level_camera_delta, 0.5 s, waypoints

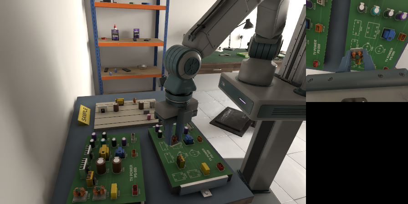R 72 324 411, 0 100 1, 86 0 51, 24. Camera 423, 2 45 89, 100 -4 0

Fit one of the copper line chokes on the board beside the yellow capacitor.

R556534434500530499476
